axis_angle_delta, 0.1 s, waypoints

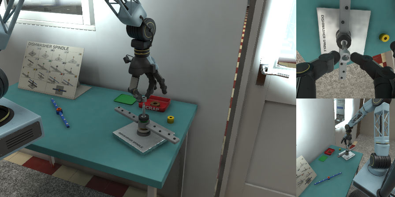R 568 -230 205, 5 -1 -100, 98 -17 5, 19, tips 0 -23 176, 30 95 176, 0 19 178, -30 96 176. Camera -197 -794 669, 73 52 -45, 58 -81 1

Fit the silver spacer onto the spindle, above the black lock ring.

position: 0.0 0.0 -0.8; rotation: 0.10 0.07 0.99 0.7; gripper: 0.4; thumb: 0.0 0.5 -0.2; index: 0.0 0.3 -0.1; middle: 0.0 -0.7 -0.2; ring: 0.0 0.3 -0.2
